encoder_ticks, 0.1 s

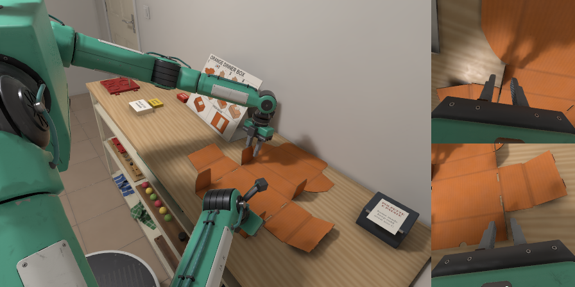R joints 13 51 -40 120 24 -59 37, 536 -254 880, 61 18 -77, 29 -96 0, 29. L joints 68 2 -77 37 75 -87 50, 721 45 868, -17 -4 -98, 29 -96 -1, 31. Torso joints 733. Base. Camera 209 -625 1474, 38 73 -57, 90 -43 5
2199,2633,1594,3415,2322,1382,2471,29,2824,2072,1174,2470,2899,1062,2621,31,733,0,0,2048

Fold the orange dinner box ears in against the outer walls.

2198,2632,1594,3415,2321,1381,2472,26,2824,2072,1175,2470,2899,1064,2621,28,732,0,0,2048
